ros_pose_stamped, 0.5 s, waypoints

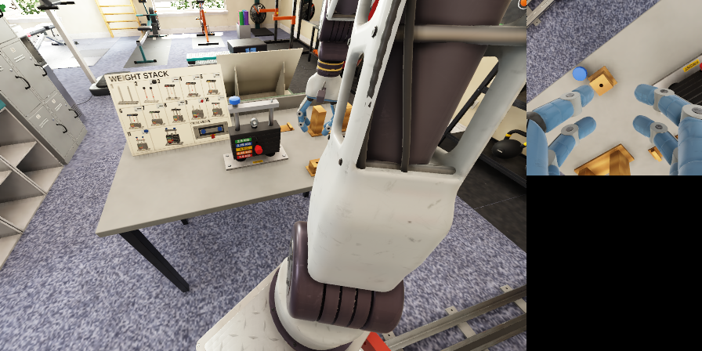R 583 -320 1004, 0 1 -100, 86 51 0, 40, tips 19 -28 147, 18 28 146, -18 28 147, -18 -28 146. Base. Head -41 46. Camera 292 138 1329, 53 -45 -72, -65 -76 0
pose: {position: {x: 0.5828, y: -0.3199, z: 1.0040}, orientation: {x: -0.495, y: -0.869, z: -0.003, w: 0.003}}
gripper: {position: 0.0400}
thumb: {thumb_x: 0.0187, thumb_y: -0.0277, thumb_z: 0.1469}
index: {index_x: 0.0184, index_y: 0.0283, index_z: 0.1465}
middle: {middle_x: -0.0184, middle_y: 0.0277, middle_z: 0.1466}
ring: {ring_x: -0.0184, ring_y: -0.0281, ring_z: 0.1462}
base: {forward: 0.0000, left: 0.0000, turn_left: 0.000}
head: {pan: -0.707, tilt: 0.804}

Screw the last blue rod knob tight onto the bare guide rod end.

pose: {position: {x: 0.5194, y: -0.3606, z: 0.9349}, orientation: {x: -0.084, y: -0.996, z: -0.002, w: 0.003}}
gripper: {position: 0.0398}
thumb: {thumb_x: 0.0187, thumb_y: -0.0273, thumb_z: 0.1468}
index: {index_x: 0.0184, index_y: 0.0283, index_z: 0.1464}
middle: {middle_x: -0.0184, middle_y: 0.0273, middle_z: 0.1465}
ring: {ring_x: -0.0184, ring_y: -0.0282, ring_z: 0.1461}
